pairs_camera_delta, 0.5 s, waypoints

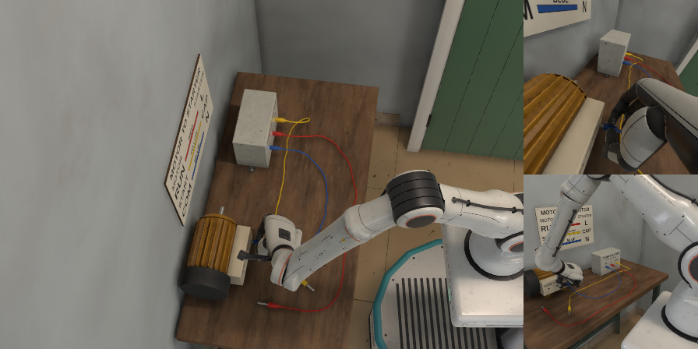R -9 195 1923, -34 34 88, 22 -88 42, 0, tips 21 52 154, 27 79 157, 9 63 92, -14 60 83, -31 58 75. Base. Camera 1848, -6 -45 -89

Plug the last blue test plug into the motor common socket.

position x=-16 y=-2 z=+1 rotation rx=-0.1 ry=-0.2 rz=+0.0 thumb thumb_x=+6 thumb_y=+17 thumb_z=-8 index index_x=+3 index_y=-17 index_z=-10 middle middle_x=+0 middle_y=+1 middle_z=-1 ring ring_x=+0 ring_y=+1 ring_z=-1 little little_x=+1 little_y=+0 little_z=-1 | base forward=+0 left=+0 turn_left=+0.0
